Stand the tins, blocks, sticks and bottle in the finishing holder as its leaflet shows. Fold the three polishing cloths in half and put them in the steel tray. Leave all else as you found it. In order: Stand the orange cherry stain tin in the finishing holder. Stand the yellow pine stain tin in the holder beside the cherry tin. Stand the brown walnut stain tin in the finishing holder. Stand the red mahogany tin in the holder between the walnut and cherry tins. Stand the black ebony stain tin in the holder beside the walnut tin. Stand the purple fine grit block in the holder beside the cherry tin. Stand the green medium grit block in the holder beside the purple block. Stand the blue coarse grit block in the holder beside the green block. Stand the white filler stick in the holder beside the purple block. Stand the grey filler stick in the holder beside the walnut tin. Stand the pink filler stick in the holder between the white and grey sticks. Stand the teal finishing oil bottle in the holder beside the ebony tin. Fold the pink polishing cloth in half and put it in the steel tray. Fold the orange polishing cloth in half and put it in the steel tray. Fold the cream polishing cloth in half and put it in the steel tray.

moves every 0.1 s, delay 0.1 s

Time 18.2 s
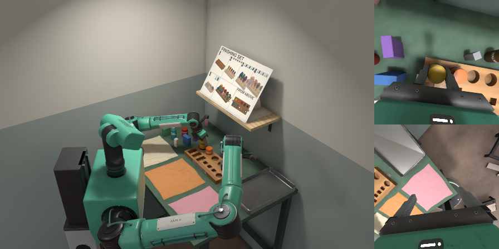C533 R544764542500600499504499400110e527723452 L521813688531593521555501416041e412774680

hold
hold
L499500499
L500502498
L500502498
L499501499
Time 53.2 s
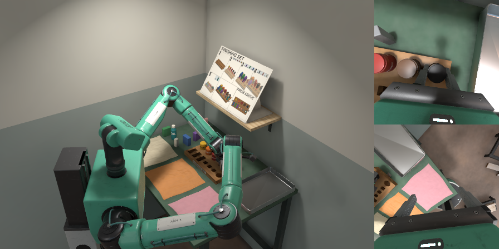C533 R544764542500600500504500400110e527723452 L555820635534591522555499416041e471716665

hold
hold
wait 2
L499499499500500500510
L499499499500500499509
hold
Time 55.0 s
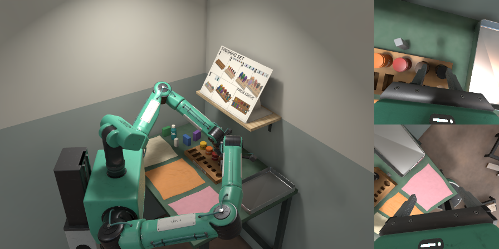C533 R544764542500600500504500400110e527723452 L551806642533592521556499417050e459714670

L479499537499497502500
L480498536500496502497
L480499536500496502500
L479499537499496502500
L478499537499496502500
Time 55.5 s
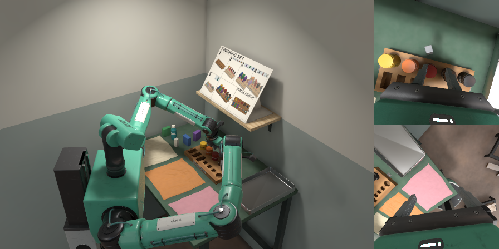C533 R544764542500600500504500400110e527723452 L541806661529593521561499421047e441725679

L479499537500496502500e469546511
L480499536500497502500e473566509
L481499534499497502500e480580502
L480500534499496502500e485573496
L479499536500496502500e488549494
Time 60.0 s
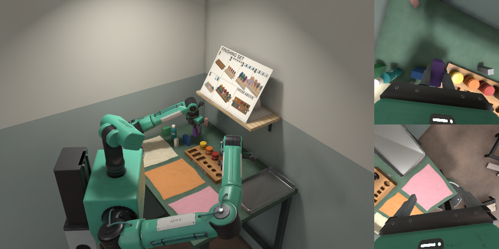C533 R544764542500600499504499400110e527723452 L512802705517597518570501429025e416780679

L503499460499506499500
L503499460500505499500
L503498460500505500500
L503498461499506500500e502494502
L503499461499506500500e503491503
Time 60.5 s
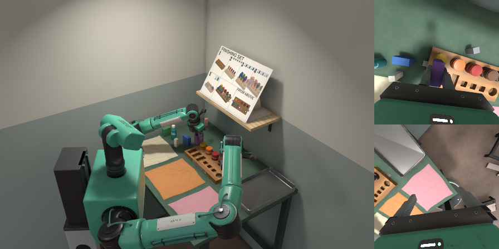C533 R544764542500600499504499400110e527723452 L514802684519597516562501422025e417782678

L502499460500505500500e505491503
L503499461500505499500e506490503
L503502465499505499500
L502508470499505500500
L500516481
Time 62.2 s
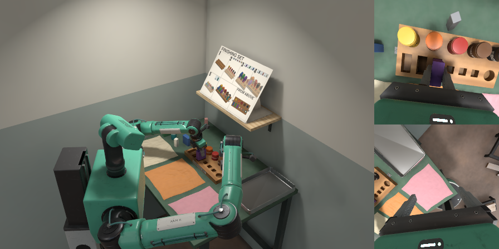C533 R544764542500600499504499400110e527723452 L516814661520597512553500415025e418780679

L499504499
L499504499
L499504499
L498504499
L498504499
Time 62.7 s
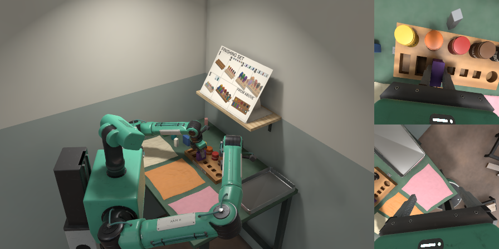C533 R544764542500600499504499400110e527723452 L517816661520597512553500415025e417780679

L499504499
L499504499
L499503499
L499503499
hold
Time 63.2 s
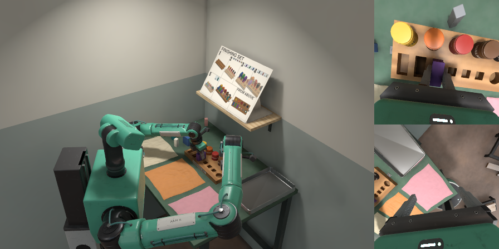C533 R544764542500600499504499400110e527723452 L516819661520597512553500415026e417782678

hold
L499499499
hold
hold
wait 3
L499499499500500499510
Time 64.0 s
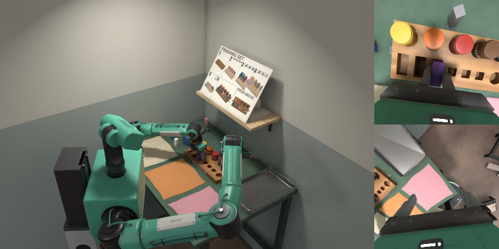C533 R544764542500600499504499400110e527723452 L516819661520597512553500415025e417782678

L499499499500500499509
hold
hold
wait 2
L499489500
L499478500
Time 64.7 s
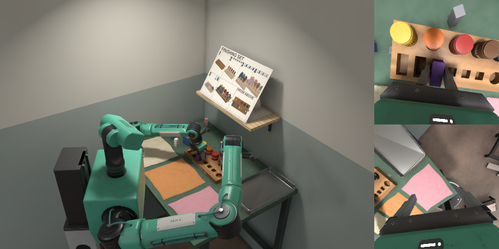C533 R544764542500600499504499400110e527723452 L516818661521597512553499415034e417782678

L498469501500499500500
L495467503500497501505
L490475511500491501500
L484486519500486500504
L480493523499483500500e489512495
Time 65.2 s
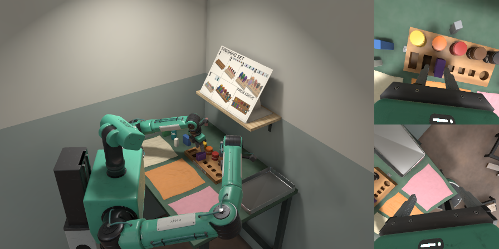C533 R544764542500600500504500400110e527723452 L514805664519597514560500420044e418780679

L479495523499482501505e487501498
L480494522499482501500e487495500
L481494522500482501505e487493501
L481494523500483501500e487491501
L480494523499483501505e488492500
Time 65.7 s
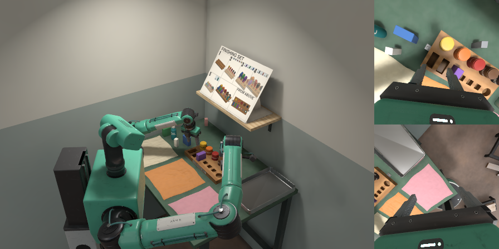C533 R544764542500600500504500400110e527723452 L504803677513598517583499444054e411782677

L480494522499482501500e488492500
L480494522499482501504e488492500
L480494522500483501500e489492500
L480494523500482501505e489492500
L481494522499482501500e492495500
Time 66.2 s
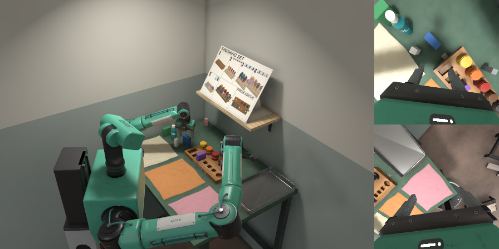C533 R544764542500600500504499400110e527723452 L492800690505598519597500476068e402778677

L480494522499482501505e494499499
L479494523500483501500
L479494524500483500500e494500498
L479496526499483500500e494498499
L477497528500483501500
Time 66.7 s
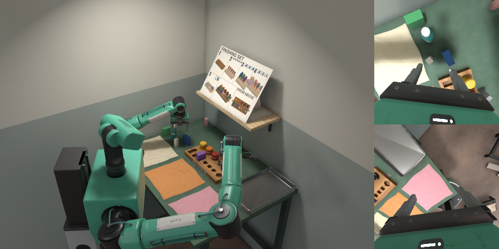C533 R544764542500600500504500400110e527723452 L483798702499598518600500505073e399779676

L475497530500483501500
L475497532500483500500
L474498534500483500500
L474499533500483500500
L475500532500483500500e498497500
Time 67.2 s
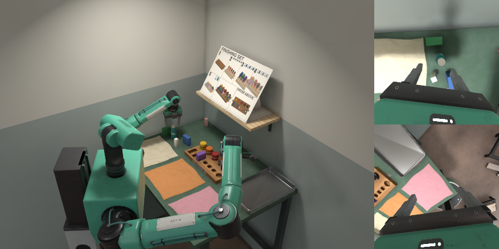C533 R544764542500600500504500400110e527723452 L470797719493599515593501536073e397780675

L476502531500484500500e498496500
L483511522501490500500e497500499
L489519513501495500500e496504498
L494519506
L497514502
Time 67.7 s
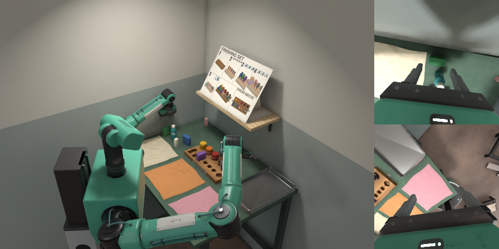C533 R544764542500600499504499400110e527724452 L461804732490599513584502554073e395781674

L499507500
hold
L499499499
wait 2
L499501499
L499503499
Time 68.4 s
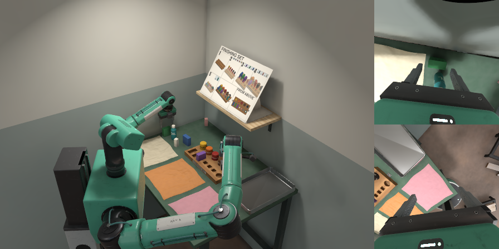C533 R544764542500600499504499400110e527724452 L461807732490599514585501553073e394782673

L499505499
L499505500
L499504500500500499500
L499504500
L499504499
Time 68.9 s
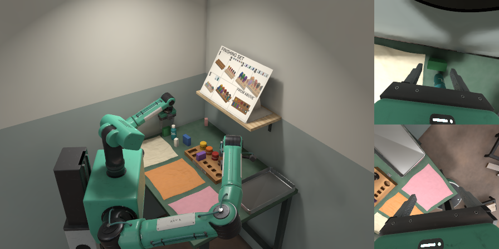C533 R544764542500600499504499400110e527724452 L461810732490599513585501553073e394783673

L499504499
L499504500
L499505500
L499505500
L499504500
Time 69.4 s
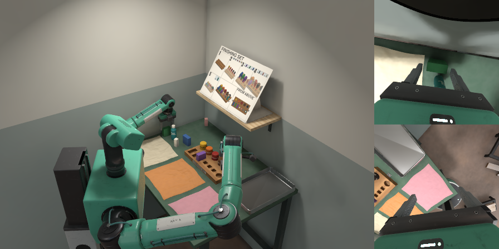C533 R544764542500600499504499400110e527724452 L460813733490599513585501553073e393784672

L498504500
L498504499
L499504499500500499500
L499504500
L499505500
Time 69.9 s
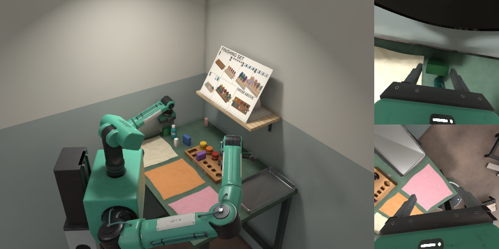C533 R544764542500600499504499400110e527724452 L460816733491599513585500553073e393785672

L499505500
L499505500
L498504500e499498500
L498504499e499498500
L499504499e499499500
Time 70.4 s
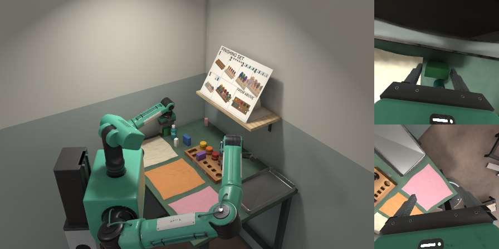C533 R544764542500600499504499400110e527723452 L460819734491599513585500553073e392786671

L499504500
L499502500
hold
hold
L499499499500500499495
hold
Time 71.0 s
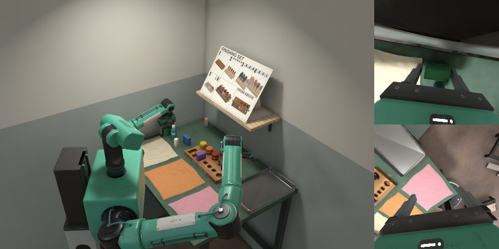C533 R544764542500600499504499400110e527724452 L460821734491599513585500553073e392786671

L500499499500500500495
L500498499
L499498499500500500495
hold
L499499499501500500495
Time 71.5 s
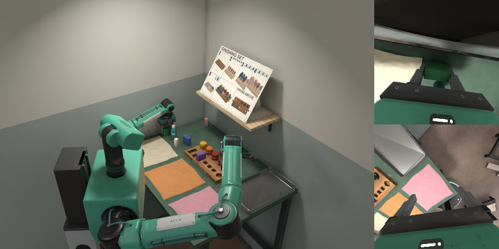C533 R544764542500600499504499400110e527724452 L460821734492599513585500553058e392786671

hold
L499499499500500500495
hold
hold
hold
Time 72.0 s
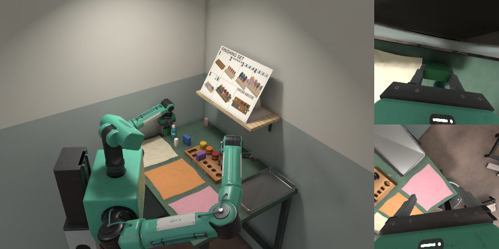C533 R544764542500600499504499400110e527724452 L460821734491599513585500553055e392786671

L500489499
L500477498
L501464497
L500458497
L501454497e509485508
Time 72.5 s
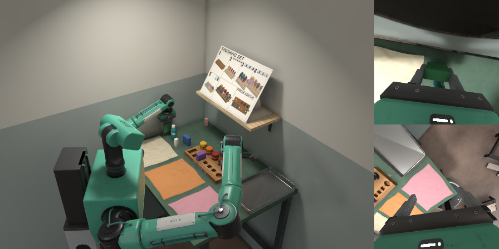C533 R544764542500600499504499400110e527724452 L460808733492599513585500553055e394783673

L501455497e510484508
L505462492e508484507
L510471485e503481506
L517483475e501482505
L523492468e502486504
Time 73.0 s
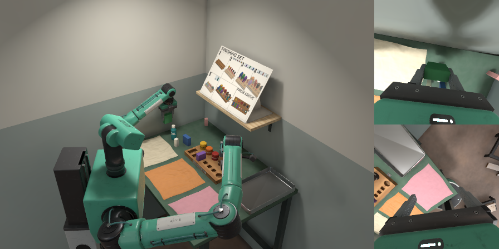C533 R544764542500600499504499400110e527723452 L464791729491599514585500553055e397776676

L526498465e506491504
L526499464e509494504
L526500463e510494504
L527502463e510494504
L526504464e513491505
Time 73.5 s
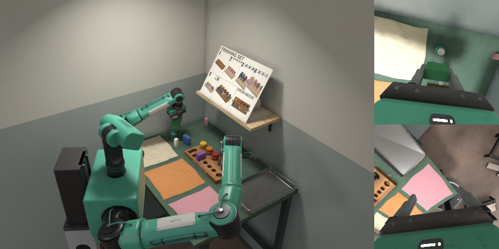C533 R544764542500600499504499400110e527723452 L480791708491599514585500553055e401771678

L526506465
L525508465
L526508464
L525508464
L526508464
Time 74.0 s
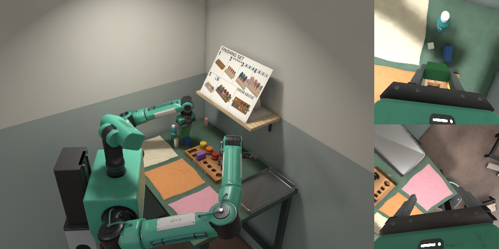C533 R544764542500600499504499400110e527723452 L493796692491599514585500553055e407767680

L526508464
L525508465
L524509466
L521512470
L513520481
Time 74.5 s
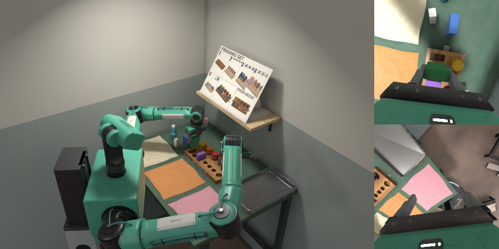C533 R544764542500600499504499400110e527723452 L506801674491599514584500554055e419757683

L505527491
L500524497
L499517499500500499500
L499508500
hold
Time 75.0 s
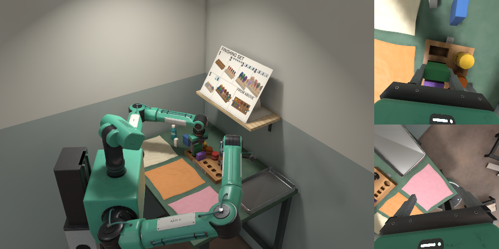C533 R544764542500600499504499400110e527723452 L509813670491599514584500554055e423754683

hold
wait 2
L499499498
L499500498
L498501498
L498502499
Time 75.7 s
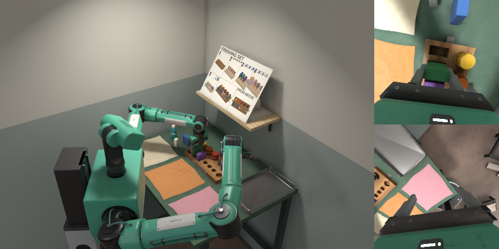C533 R544764542500600499504499400110e527723452 L509813670492599514584500554055e423755683

L499503499
L500504500
L499499499
hold
hold
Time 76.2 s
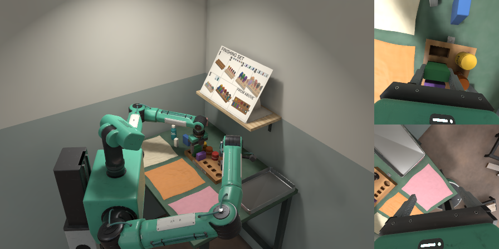C533 R544764542500600500504500400110e527723452 L509814670491599514584500554056e423754683

hold
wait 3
L500498500
L501497500
hold
L500499499
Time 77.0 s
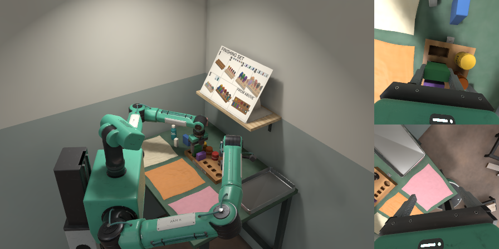C533 R544764542500600499504499400110e527723452 L509814670492599514584500554055e423754683

L500501499
L499503499
L499504499
L499504499
L499504499
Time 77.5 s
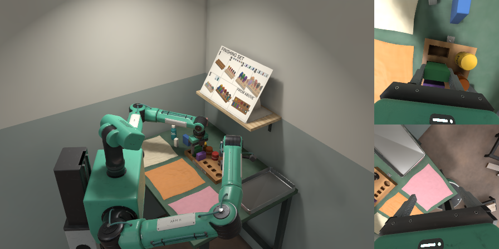C533 R544764542500600499504499400110e527723452 L509816670492599514584500554055e423754683

L499504499
L499504499
L499503499
L499503499
L499503500
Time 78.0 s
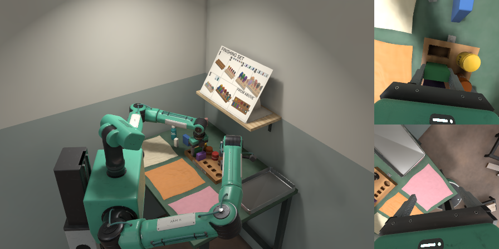C533 R544764542500600499504499400110e527723452 L509818670492599514584500554055e424754683

hold
hold
L499499499500500500510
L499499499500500500508
hold
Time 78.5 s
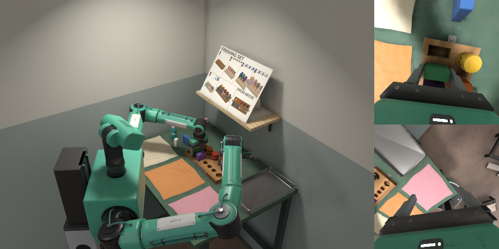C533 R544764542500600499504499400110e527723452 L509819670491599513584500554065e424754683

hold
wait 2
L499490499
L499480500
L498471501
L497469505500500500496
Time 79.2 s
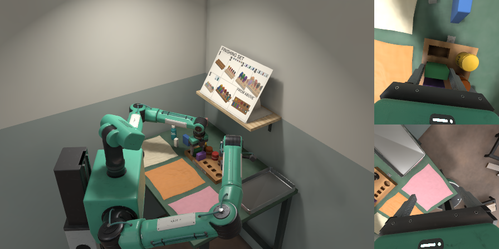C533 R544764542500600499504499400110e527723452 L509814671492599514584500554063e423755683

L492478516500498500500
L488490527500497500496
L485498534500497500500
L485499536501497500496
L485499536501497500500
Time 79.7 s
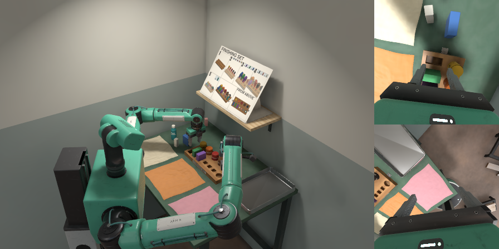C533 R544764542500600499504499400110e527723452 L504807683491599513582500557051e416761682

L484499535500497500496
L484500535500497500500
L485501535501497500500
L487507529501497500500
L489515521
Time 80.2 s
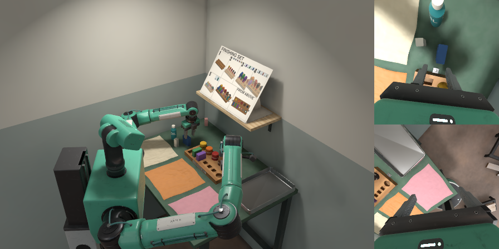C533 R544764542500600500504500400110e527723452 L497807701491599512579500561047e411766681

L492523512
L495526506
L497522502
L497515501
L498507500
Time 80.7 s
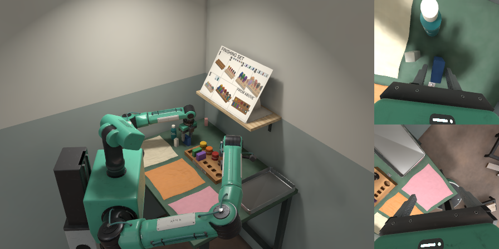C533 R544764542500600499504499400110e527723452 L494820707490599512578500562047e408769680

hold
hold
hold
hold
L500498499500499500495
L501498500
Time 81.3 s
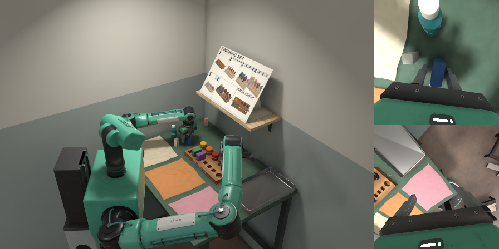C533 R544764542500600499504499400110e527723452 L493821708491599513578500562047e408770680

L500499500500500500500
L499499499500500500495
hold
L499498499500500500495
hold
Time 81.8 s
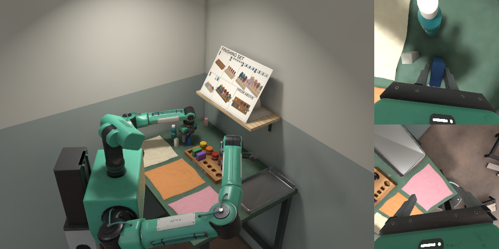C533 R544764542500600499504499400110e527723452 L494821708490599512578500563032e408769680

L499499499500500500495
L499499499
L499499499500500500495
L499498499
L499498499500500499495
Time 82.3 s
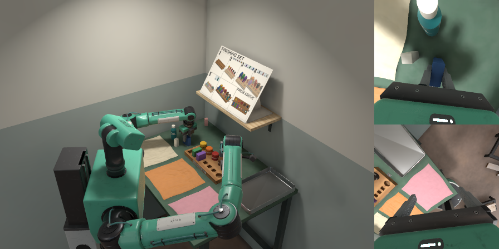C533 R544764542500600499504499400110e527723452 L494821708490599512578500563026e408769680

hold
hold
L500489499
L500479498
L500468498
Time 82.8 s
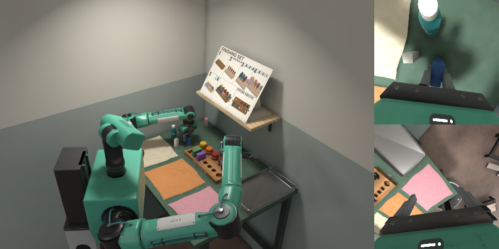C533 R544764542500600499504499400110e527723452 L494817708491599512578499563025e408769680

L500463497500501501500
L501467496500504501500e505492502
L501476494500508500500e503491502
L501487492500512500500e501496501
L502495491501515500500
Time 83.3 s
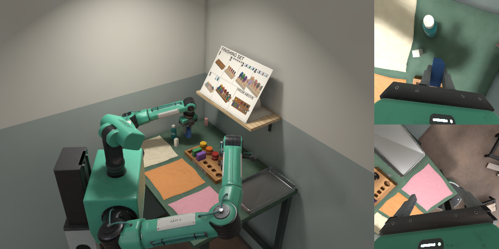C533 R544764542500600499504499400110e527723452 L495804706492599513583500556025e410767681

L502498490501516500500
L502499490500516500500
L502499490499517500500
L503499490499517500500
L503498490500516500500
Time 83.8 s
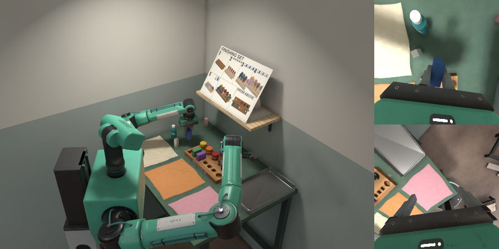C533 R544764542500600499504499400110e527724452 L497804701496599514596500528025e409769681

L502498490500516500500
L502498490500517499500
L502498489500517499500
L502498489500517500500e499497500
L503499490500516500500e501494501
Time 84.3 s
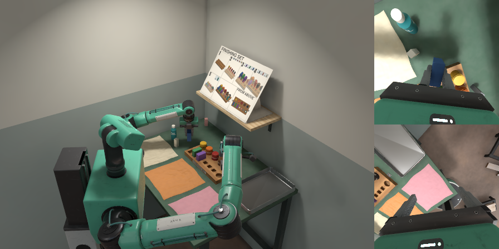C533 R544764542500600499504499400110e527724452 L498803696501599515600499498025e408770680

L503499490500516500500
L502498489500517500500
L502497489500517500500
L502498489500516500500
L503499489500517500500
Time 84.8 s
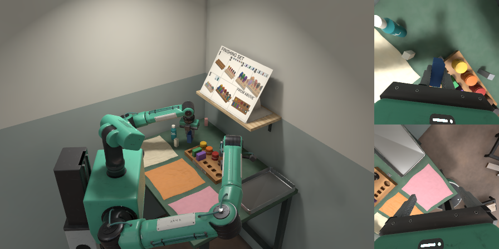C533 R544764542500600499504499400110e527724452 L500803691505599514595500467025e407770680

L503499490500517500500
L502499490500516500500
L502498489500516499500
L502498489500517499500
L502498489500517500500
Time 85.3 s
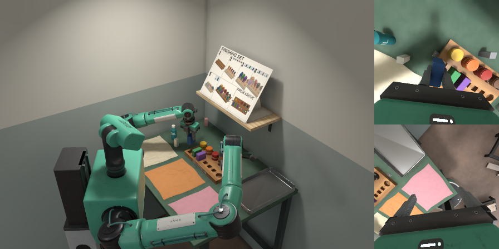C533 R544764542500600499504499400110e527724452 L502803686510599511580499440025e406771680

L502499489500516500500
L502499489500516500500
L502501490500517500500e500495501
L501504491500516500500
L500512493500510500500
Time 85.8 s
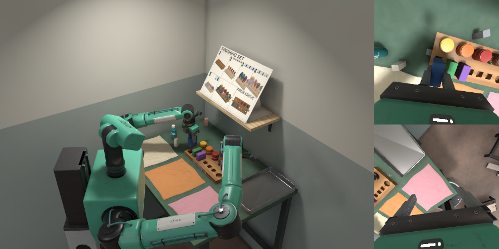C533 R544764542500600499504499400110e527724452 L504804680513599507556499417025e406770680

L500520496
L500520498
L499515499
L498507499
L499501499
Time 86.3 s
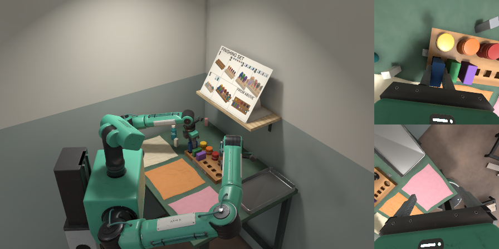C533 R544764542500600499504499400110e527724452 L504813680513599507553499415025e404771679

hold
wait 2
L499499500
L499500500
L499501500
L499502499
